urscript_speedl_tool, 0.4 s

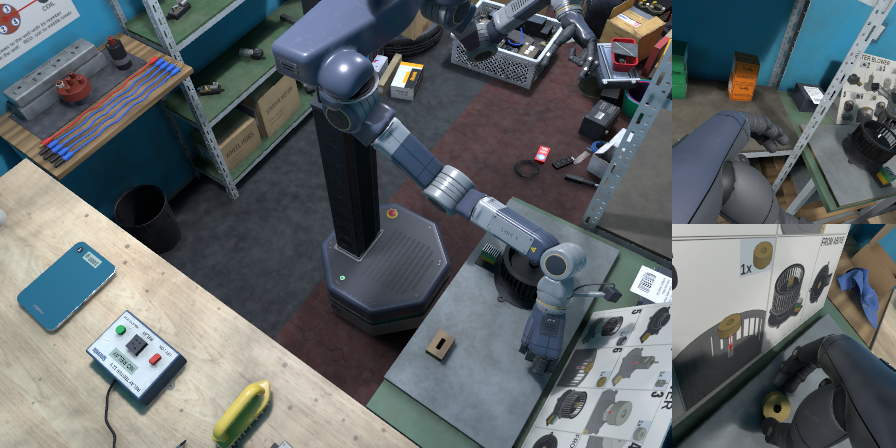R 331 1126 401, 0 100 0, -30 0 -95, 33, tips 15 23 124, 23 71 125, 6 72 125, -10 40 66, -22 39 60. L 479 903 1054, -50 57 -65, -79 -1 61, 80, tips 15 1 125, 24 -94 125, 6 -94 125, -10 -40 66, -21 -39 59. Base. Camera 2060, -8 82 57, 99 10 0

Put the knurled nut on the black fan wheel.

speedl(in_tool([0.000, 0.002, 0.001, 0.00, 0.00, 0.00]), a=5) # right
rq_move(158) # right
set_thumb([0.000, 0.008, 0.000]) # right
set_index([0.001, -0.003, -0.001]) # right
set_middle([0.000, -0.007, 0.000]) # right
set_ring([0.000, 0.000, 0.000]) # right
set_little([0.000, 0.000, 0.000]) # right
speedl(in_tool([0.001, -0.001, 0.001, 0.00, 0.00, 0.00]), a=5) # left
rq_move(42) # left
set_thumb([0.000, 0.000, 0.000]) # left
set_index([0.000, 0.000, 0.000]) # left
set_middle([0.000, 0.000, 0.000]) # left
set_ring([0.000, 0.000, 0.000]) # left
set_little([0.000, 0.000, 0.000]) # left
set_base([0.000, 0.000, 0.000])
